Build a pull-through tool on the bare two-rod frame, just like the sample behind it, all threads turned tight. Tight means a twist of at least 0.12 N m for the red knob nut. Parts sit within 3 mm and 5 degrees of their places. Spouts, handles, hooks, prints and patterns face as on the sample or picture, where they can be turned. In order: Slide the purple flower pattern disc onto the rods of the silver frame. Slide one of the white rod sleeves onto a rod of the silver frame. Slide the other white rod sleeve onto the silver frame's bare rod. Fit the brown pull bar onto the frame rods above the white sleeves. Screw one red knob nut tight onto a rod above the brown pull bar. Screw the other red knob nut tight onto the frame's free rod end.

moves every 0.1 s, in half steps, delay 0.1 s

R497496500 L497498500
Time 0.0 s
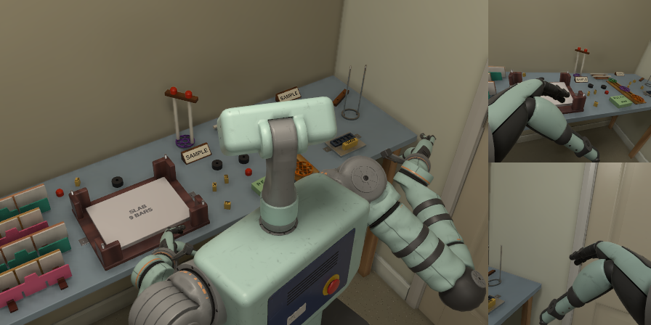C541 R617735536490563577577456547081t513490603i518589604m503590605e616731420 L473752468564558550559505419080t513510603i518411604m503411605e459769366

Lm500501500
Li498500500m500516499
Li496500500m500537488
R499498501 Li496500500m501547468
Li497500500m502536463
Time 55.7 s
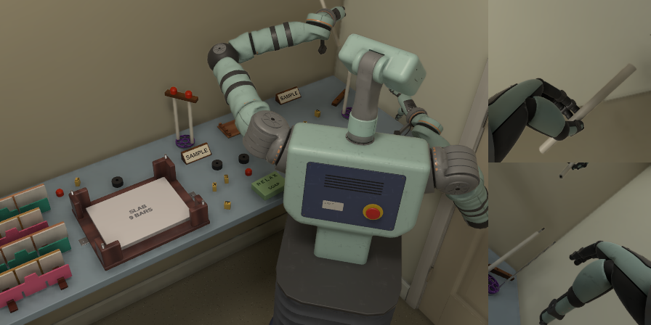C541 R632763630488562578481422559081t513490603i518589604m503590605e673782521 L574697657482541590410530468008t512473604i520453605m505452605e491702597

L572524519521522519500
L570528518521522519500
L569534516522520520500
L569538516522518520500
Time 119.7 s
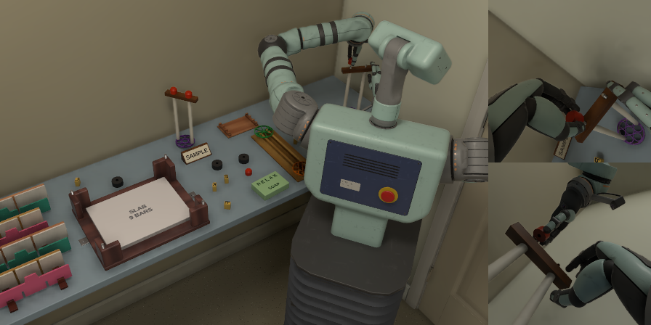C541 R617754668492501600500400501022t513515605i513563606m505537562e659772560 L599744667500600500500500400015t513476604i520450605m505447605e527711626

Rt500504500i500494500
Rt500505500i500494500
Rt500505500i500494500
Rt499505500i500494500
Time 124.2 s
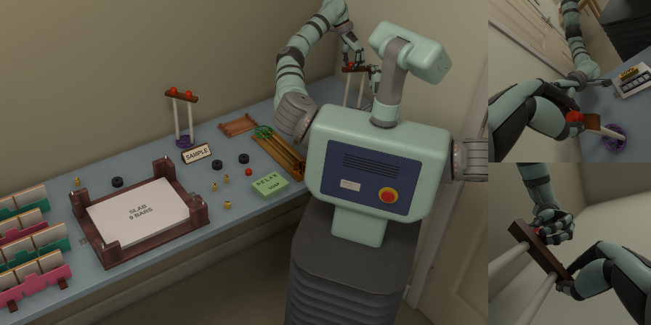C541 R617754669492500600500400500001t513529604i514548606m505537553e658771562 L598748667501600500424501565015t513476604i520450605m505447605e541722627

hold
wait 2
L500496494
hold
L501494496
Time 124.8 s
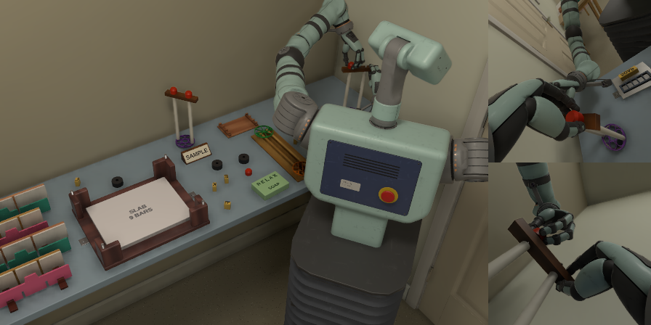C541 R617754669492500600500400500001t513529604i514548606m505537553e658771562 L598748667500600500424500565015t513476604i520450605m505447605e541722627

hold
L501496496
hold
L501496496500498500500t500493499i500503499m500504499
L501496496500496500500t499500500i500501500m500501500
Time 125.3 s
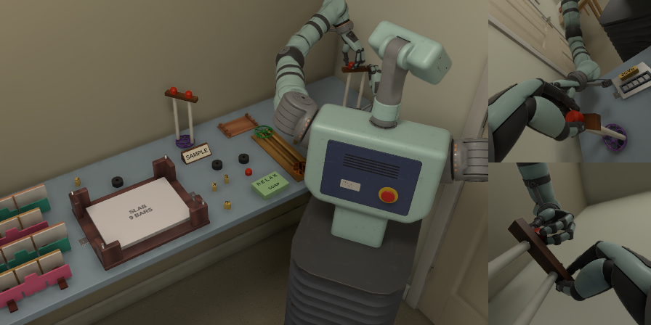C541 R617754669492500600500400500001t513529604i514548606m505537553e658771562 L599748667500600500424500565015t513476604i520450605m505447605e541722627

L501496496500472500500t500501500i500499500m500499500
L500496497500432500500t500501500i500498500m500498500
L497498497500404500500t500501500i500497500m500497500
L497496497501396499500t501502500i500496500m500497500
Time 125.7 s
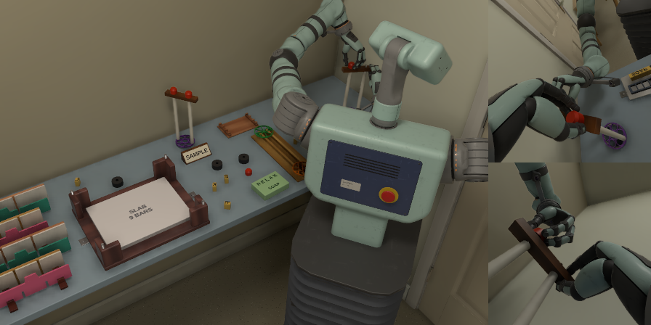C541 R617754669492500600500400500001t513529604i514548606m505537553e658771562 L599748667500600500410500543018t512478605i520449605m506445605e533725627

L500496497501396499500t501506500i500490500m500494500
L501496496501396499500i499490500
L504498496500396500500t500502500i500494500e470482493
L504498496499396499500i500499500
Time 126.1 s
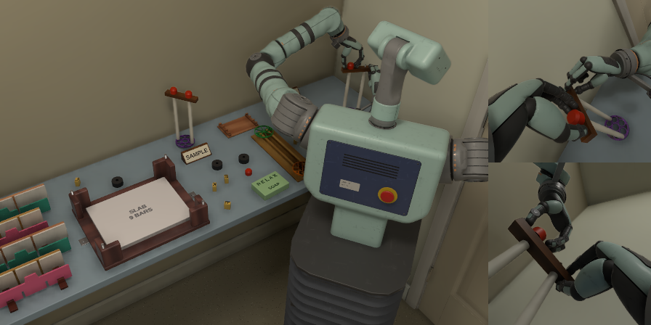C541 R616754669492500600500400500001t513529604i514548606m505537553e658771562 L598748667499600501406500467030t513483605i520440606m506440606e517725624

L503496497501396499500
L500496497501396499500
L500496497500394500500
L501496499500394500500
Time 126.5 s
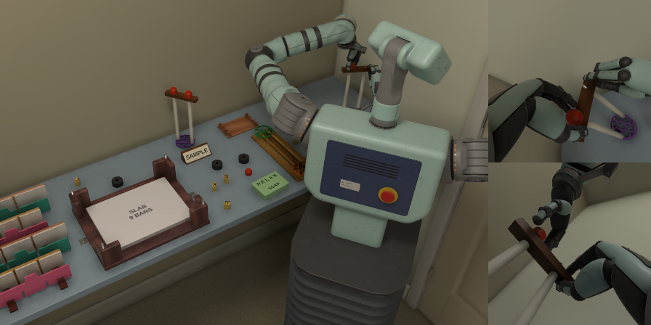C541 R617754669492500600500400500001t513529604i514548606m505537553e658771562 L598748666500600500457500410031t513483605i520439606m506439606e518718624

L503496497500396500500
L503496497500396500500
L501494499501418501500
L500492497500460503500
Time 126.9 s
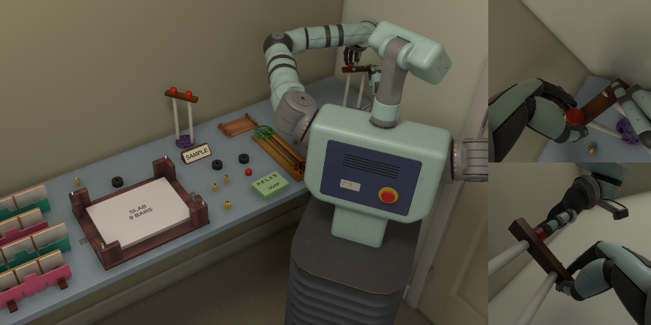C541 R617754669492500600500400500001t513529604i514548606m505537553e658771562 L599748666501600500534500406031t513483605i520439606m506439606e533707627

hold
hold
L500498497500500500500
R500498497
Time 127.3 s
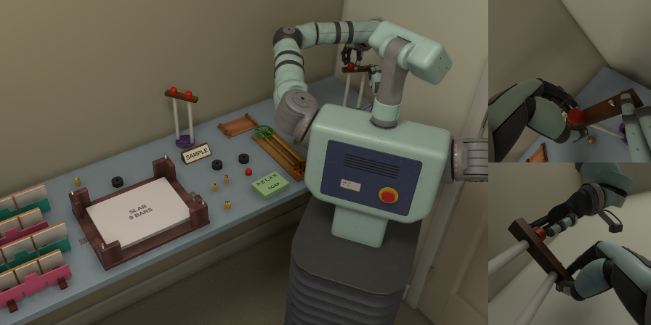C541 R617754669492500600500400500001t513529604i514548606m505537553e658771562 L598748666499600500550500413031t513483605i520439606m506439606e538704626

hold
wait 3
L500498497
hold
hold
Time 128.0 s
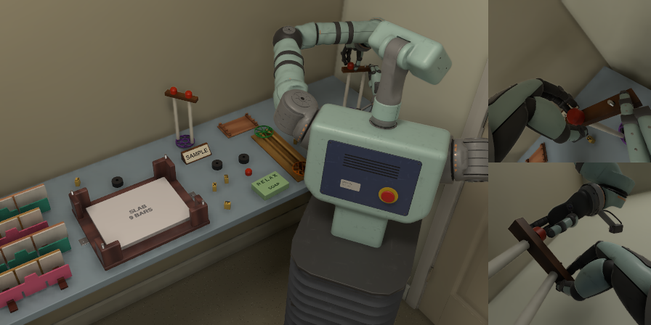C541 R617754669492500600500400500001t513529604i514548606m505537553e658771562 L599748666499600500550500413031t513483605i520439606m506439606e538704626

hold
L501494499t499493500i500506500m500506500
L501494499500502500500i500512500m500512500
L501492499t500493500i500507500m500508500
L500492500500502500500t500494499i500507499m500501499
L501494499500504500500i499502499m500502498
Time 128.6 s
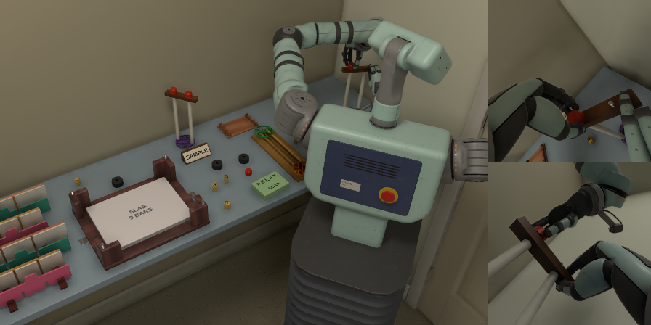C541 R617754669492500600500400500001t513529604i514548606m505537553e658771562 L599747667499600500549500413018t512478605i520447606m506446606e538704626

L500494497500512500500t501490497i499504499m499505498
L500496497500546500500t501489497i499505498m499507498
L499496496500584500500
L499496496501600499500t500489497i499506498
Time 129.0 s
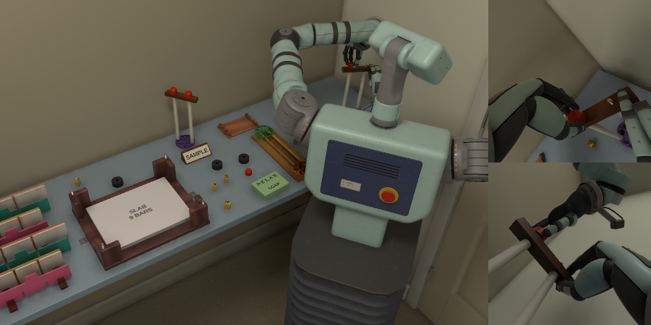C541 R617754669492500600500400500001t513529604i513548606m505537553e658771562 L599747667499600500534500406016t513476605i520447606m505446605e534706627

L499496499500604497500t500488496i499506498m500506498
L500496497500604500500t500486496i499507498m500507498
L500496497500604500500
L503496497499604499500m500508497
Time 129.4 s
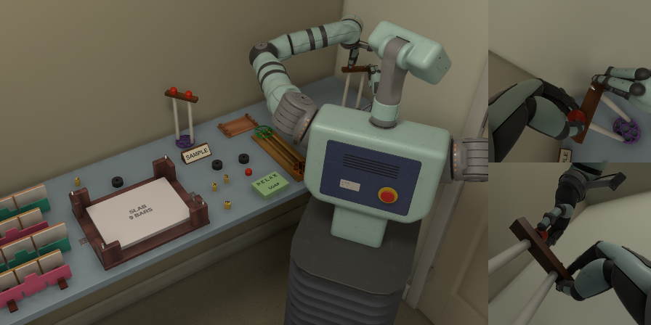C541 R616754669492500600500400500001t513529604i513548606m505537553e658771562 L599747667499600500459500409015t513475604i520447605m505446605e519718625

L503496497500606497500
L501496499500604497500e521536505
L501496499500604500500
L501498499500604500500
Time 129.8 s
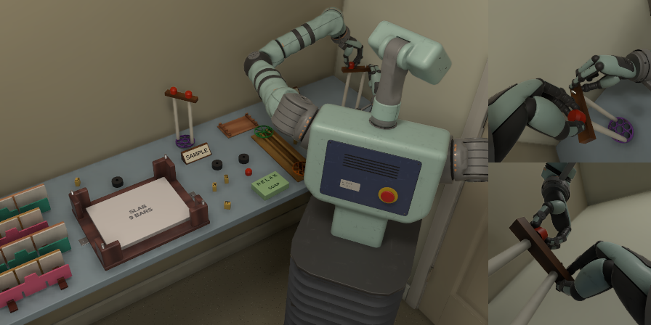C541 R616754669492500600500400500001t513529604i513548606m505537553e658771562 L599747667500600500406500465015t513475605i521448605m505447606e517725624

Rt505529485m500501499 L503496497500604500500
L503496494501606499500
L503496494503598500500
R501496496 L501496496501560501500
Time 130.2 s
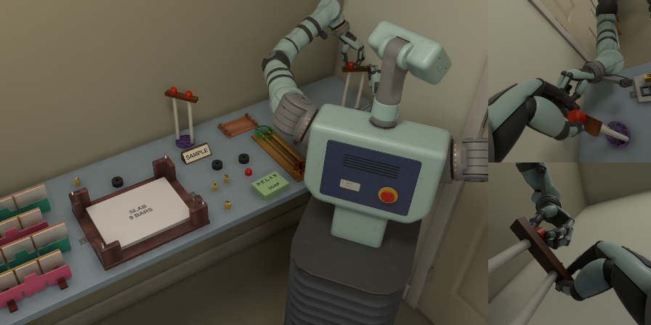C541 R617754669492500600500400500001t514529604i513548606m505538553e658771562 L599747667501600499409501542015t513475605i521448605m505447606e533724627

L501496496501522501500
Ri508466479
Lt499486496i498507498m500507497
hold
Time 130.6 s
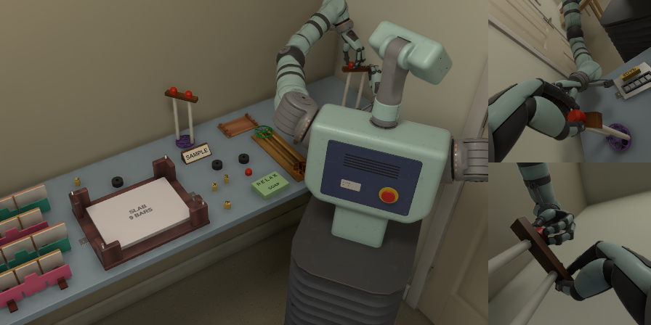C541 R617754669492500600500400500002t514529604i513548606m505538553e658771562 L599747667501600500424501565015t513475605i521448605m505447606e541721627

hold
L501496496501496501500t499489497i499506499m500506498
L501496496501488501500t500496499i500502499m500502499
L500496497499452501500t501500500i500499500m500499500
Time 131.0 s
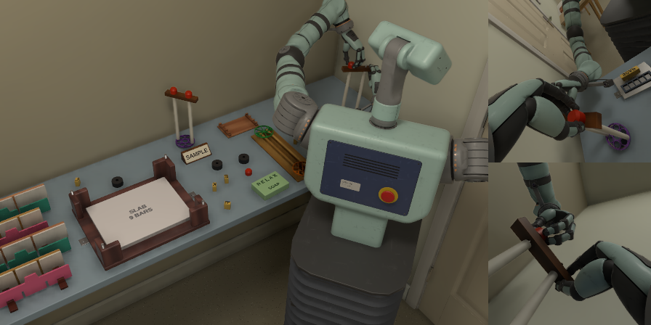C541 R617754669492500600500400500002t514529604i513548606m505538553e658771562 L599747667501600500423500564015t512475605i520448605m505447606e541721627

L499498499500416500500t501501500i500498500
L497498497501398499500t501501500i500498500m500498500
L499496496501394499500t500502500i500497500m500498500
L501496496500396500500t500505500i500495500m500495500
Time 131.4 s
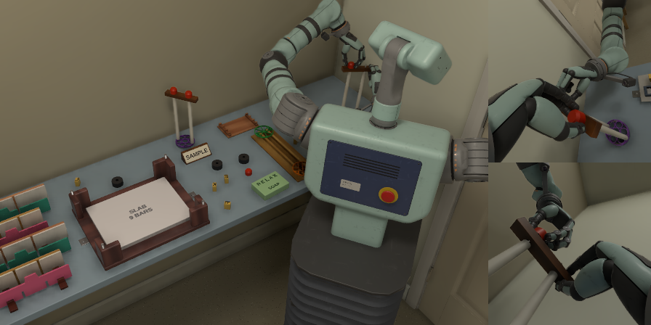C541 R616754669492500600500400500002t514529604i513548606m505538553e658771562 L599747667500600500401500515019t512478605i520445606m505445606e526726626

L504496496499396499500t500506500i500494500m500494500e459486490
L504496496500396497500t500504500
L503498497501396499500
Rt503530485 L500496497500396500500
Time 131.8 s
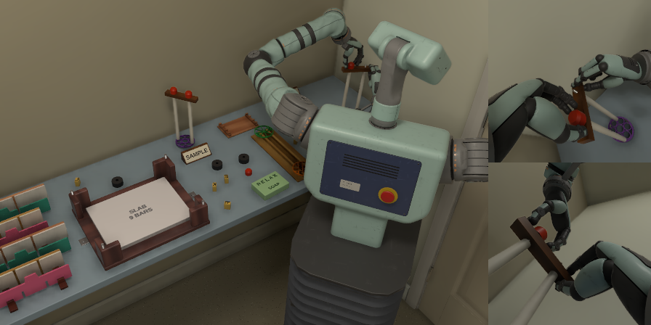C541 R617754669492500600500400500002t514529604i513548606m505538553e658771562 L599747667500600500420500441030t512483605i520440606m505439606e515722624

L500496497500396500500
L503496497500396500500
L501496499500394500500
L501496499500394500500
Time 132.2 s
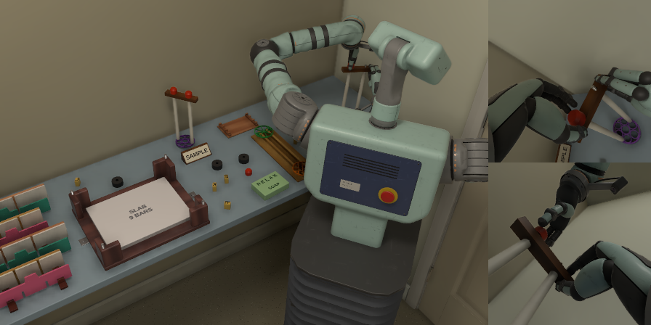C541 R616754669492500600500400500002t513529604i513548606m505538553e658771562 L599747667500600500485500401031t512483605i520439606m505439606e523713626

L501494499501402501500
L501494496501440501500
L501494496501478501500
hold
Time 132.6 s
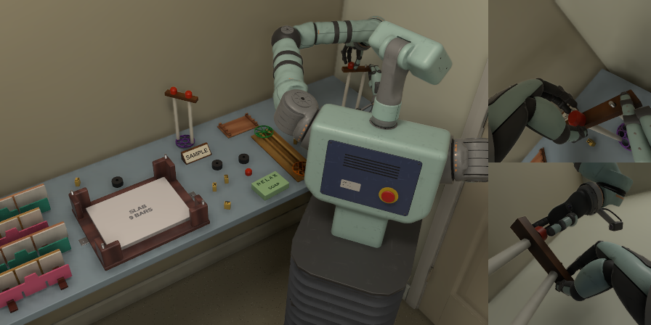C541 R617754669492500600500400500002t513529604i513548606m505538553e658771562 L599747667500600501548501412031t512483605i520439606m505439606e537703626

hold
hold
hold
Lt500495500i500503500m500503500
L501498496499502501500t500493500i500509500m500509500
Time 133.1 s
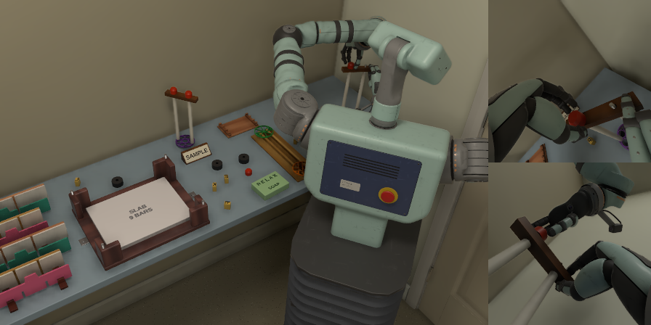C541 R617754669492500600500400500002t513529604i513548606m505538553e658771562 L599747667500600501550501413031t512483605i520439606m505439606e538703626

L501496496t500493500i500511500m500511500
L501494496500502500500t500494500i499506500m500506500
L501496496500504500500t500499499m500502499
L500496497500512500500t501493498i499502499m500503498
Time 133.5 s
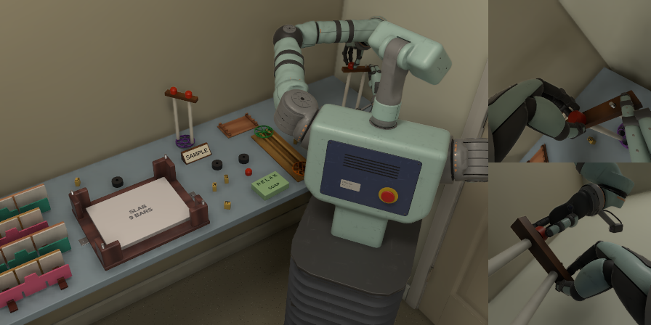C541 R617754669492500600500400500002t513529604i513548606m505538553e658771562 L599747667499600500548501413018t512478605i521448606m505446607e538703626

L500496497499546499500t501488496i499505498m500506497
L500496497499584499500t501489497
L497496497501600499500
L497496497501604499500t500489497
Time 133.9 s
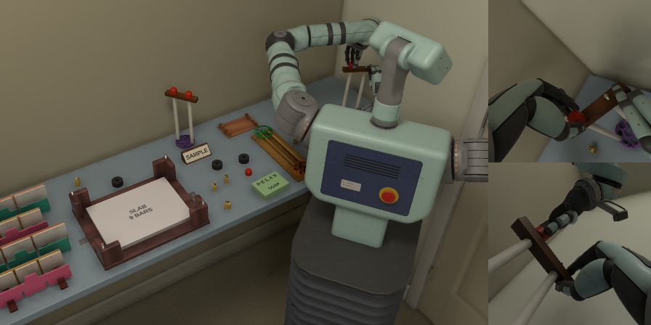C541 R617754669492500600500400500002t513529604i513548606m505538553e658771562 L599747667500600499516499401016t513476604i520448605m505447606e530709626

L500496497501604499500t500488496i499506498m500506497
L503496497501604499500t500487496m500507497
L503496497500606500500e477546491
L501496499500606500500t499488497
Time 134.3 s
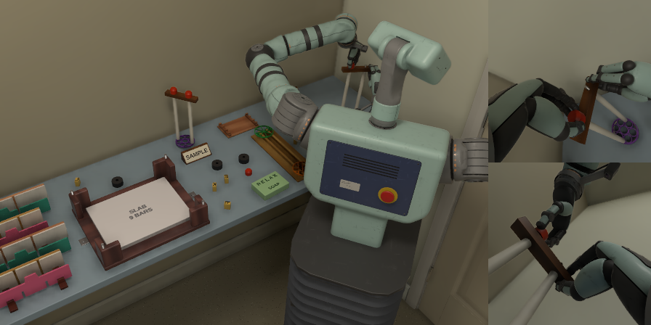C541 R616754669492500600500400500002t513529604i513548606m505538553e658771562 L599747667500600500442500419015t513475604i520448605m505446605e517719624

L501496499499604499500
L500496497499604499500
L500498497501604499500
L503498497501604499500
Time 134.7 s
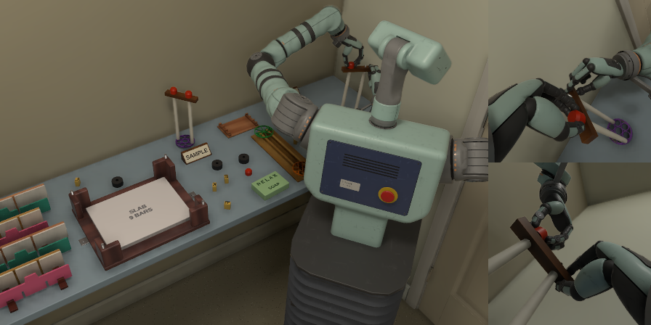C541 R616754669492500600500400500002t513529604i513548606m505538553e658771562 L599747667500600499401500484015t513476604i520448605m505446605e520725625

L504496496500604500500
L504496496501598501500
L503498497503562500500
hold
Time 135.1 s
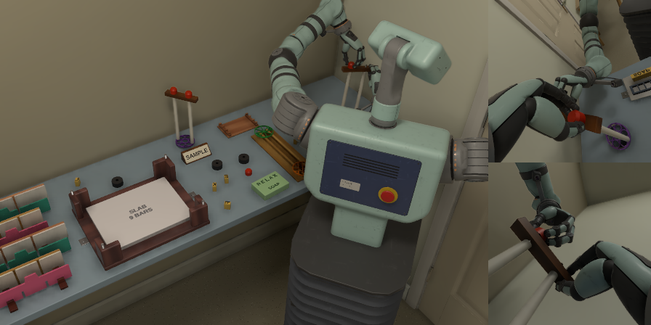C541 R617754669492500600500400500002t513529604i513548606m505538553e658771562 L599747667501600499418501557015t513476604i520448605m505446605e538722627

hold
L499498496501500501500t499490497i500504499m500506498
Lt499492498i500503499m500505498
hold
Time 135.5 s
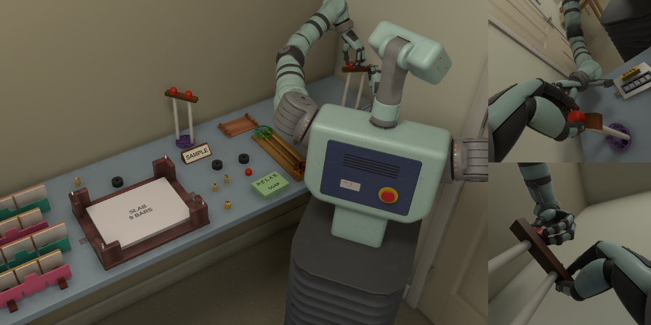C541 R616754669492500600500400500002t513529604i513548606m505538553e658771562 L599747667501600500424501565016t513476604i520448605m505446605e541721627

Lt499496499i500502500m500503499
L501496496500496500500t500499500i499500500m500501500
L500498497499470501500t500501500i500499500m500499500
Rt503529485i508466478 L500498497499430501500t500501500i500498500m500498500
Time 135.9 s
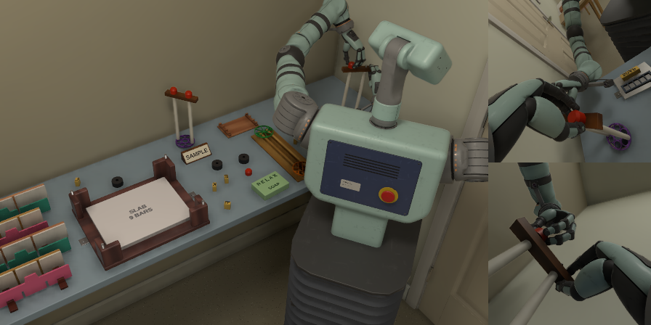C541 R617754669492500600500400500002t513529604i513548606m505538553e658771562 L599747667501600500423501564017t512477604i520448605m505446606e541721627

L497496497500406500500t500502500i500497500m500497500
L497496497501398499500t500502500i500497500m500497500
L500496497501396499500t501505500i500493500m500494500
L504496496501396499500e448494487
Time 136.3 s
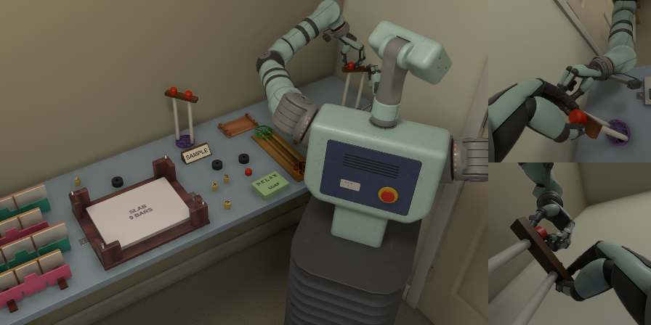C541 R616754669492500600500400500002t513529604i513548606m505538553e658771562 L599747667499600500400499506022t512479605i520445605m505443606e524725625

L504496496501396499500t500502500
L503496497501396499500
L500496497500396500500
L500496497499396499500
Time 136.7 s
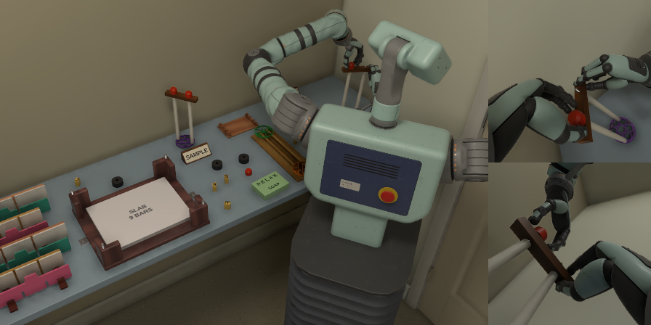C541 R617754669492500600500400500002t513528604i513548606m505538553e658771562 L599747667500600501426500433031t513483605i520439605m505438606e515721624

L501496499501394499500
L501496499500394500500
L503496497500396500500
L503496497500396503500
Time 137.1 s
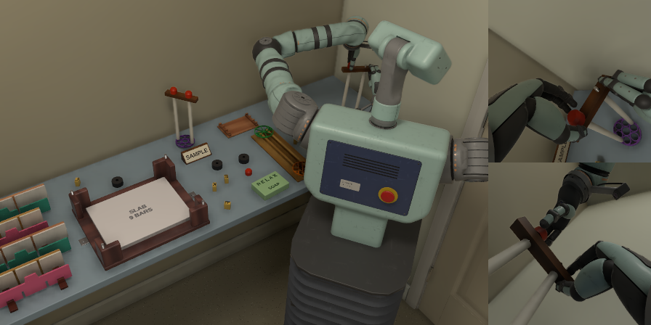C541 R617754669492500600500400500002t513528604i513548606m505538553e658771562 L599747667500600500495500400031t512482605i520439605m505438606e525712626

L503494497500418503500
L501494496501460501500
L499496496
hold
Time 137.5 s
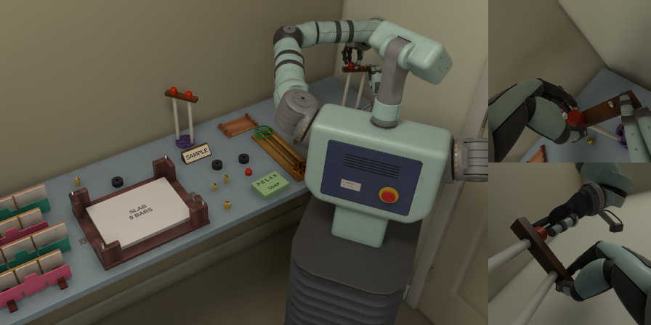C541 R617754669492500600500400500002t513529604i513548606m505538553e658771562 L599747667500600501549501413031t512482605i520439605m505438606e538702626

hold
hold
hold
Lt500493500i500506500m500507499
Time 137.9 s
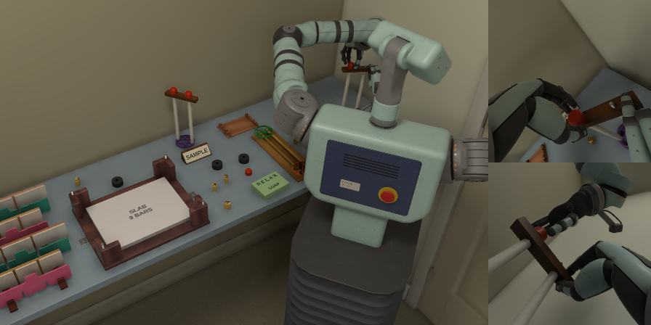C541 R616754669492500600500400500002t513529604i513548606m505538553e658771562 L599747667500600501549501413031t512482605i520439605m505438606e538702626

L503496497500502500500t500489500i500511500m500512499
Lt501495499i499502499m500503499
L500496497500502500500t500499500i500502500m500501500
L500496497500504500500t501496499i499503499m500502499
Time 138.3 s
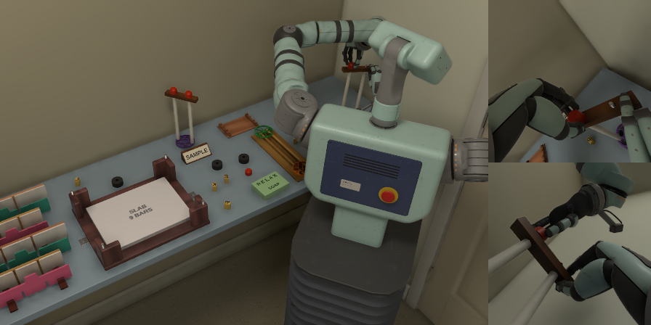C541 R617754669492500600500400500002t513528604i513548606m505538553e658771562 L599747667500600500549501413018t512477605i520445606m505445606e538703626

L500496497500512500500t501491498i499507499m500506498
L500498497500546500500t501486496i499508498m500508497
L500498497500582500500t501488496i499506498m500506498
L497496497500600500500t500490497i499505499m500504499
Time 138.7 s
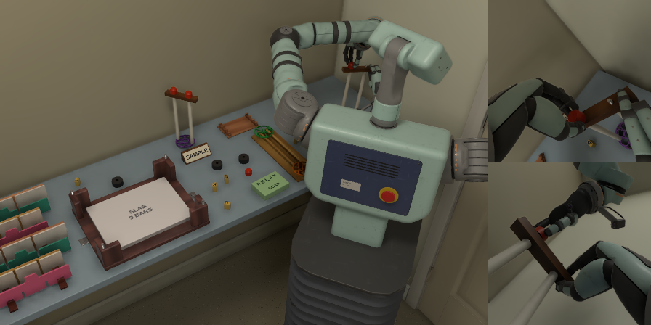C541 R617754669492500600500400500002t513528604i513548606m505538553e658771562 L599747667499600500534500406016t513476604i520446605m505446605e534705626

L497496497499604499500t500489497i499506499m500505499
L500498497500606497500t500488497i499507498m500506498
L503498497501606499500t500487497
L501496499500604500500
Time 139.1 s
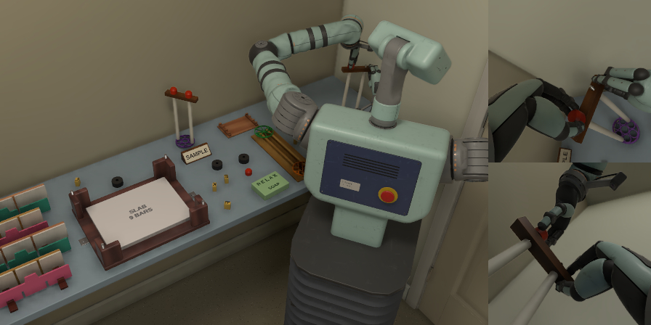C541 R616754669492500600500400500002t513528604i513548606m505538553e658771562 L599747666500600500459500409016t513475604i520446606m506446605e518717625

L501498499500604500500t501487496e497542497
L501498499500604497500
L501498499500604500500
L503498497500604500500
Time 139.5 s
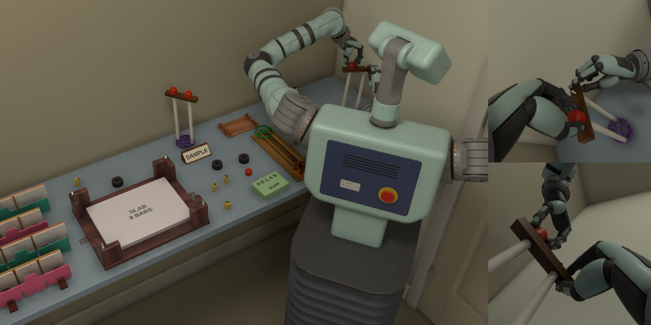C541 R617754669492500600500400500002t513529604i513548606m505538553e658771562 L599747667500600500406500465016t513475604i520447605m506446605e517724624

L503498497500604500500
L503498497501606499500
L501498496503598500500
L501498496501562501500
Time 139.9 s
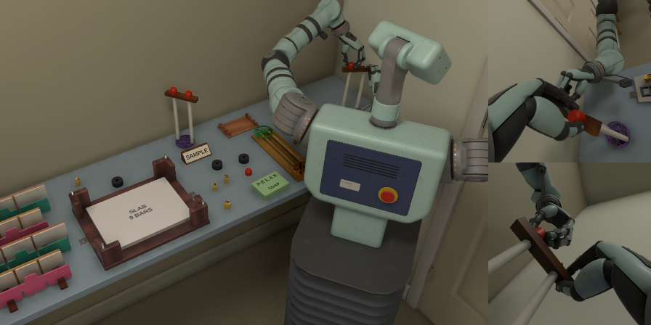C541 R617754669492500600500400500002t513529604i513548606m505538553e658771562 L599747667501600499409502542016t513475604i520447605m506446605e533724627

hold
hold
Lt500491498i499505499m499504498
L500498497501500501500
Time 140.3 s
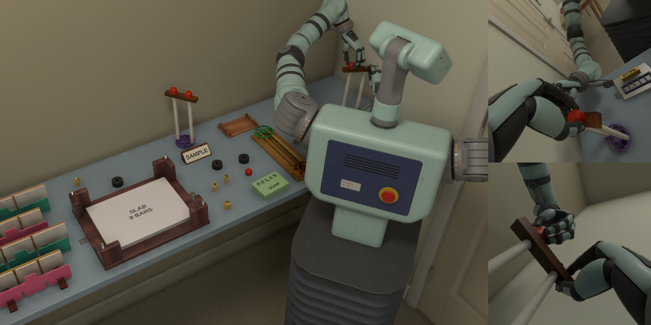C541 R617754669492500600500400500002t513528604i513548606m505538553e658771562 L599747667501600499424501565016t513475604i520447605m506446605e541721627

hold
Lt500495499i500502499m500502499
L501498496500496500500t500499500i500500499m501500500
L501498496500470500500t500501500i500499500m501499500
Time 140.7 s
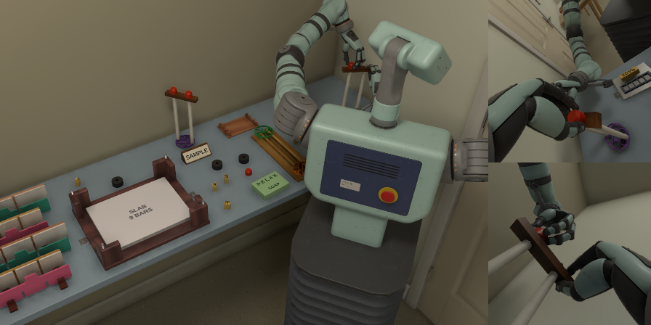C541 R617754669492500600500400500002t513528604i513548606m505538553e658771562 L599747667501600500424501565017t512476604i520446605m505446605e541721627

L500498497500430500500t500501500i500498500m500498500
L499498499500406500500t500502499i500498500m500498500
L497496497501398499500t500502500i500497500m500497500
L501496496501396499500t501505500i500494500m500495500
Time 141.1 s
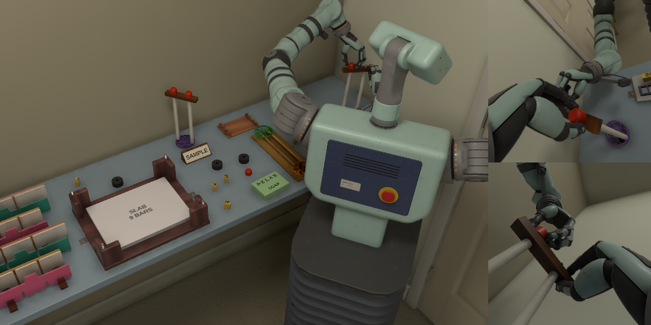C541 R617754669492500600500400500002t513529604i513548606m505538553e658771562 L599748667500600500403500525021t512478605i520444605m505444605e528725626

L503496497500396500500i500495500e448490487
L503496497500396500500m500497500
L503496497501396499500
L503496497501396499500
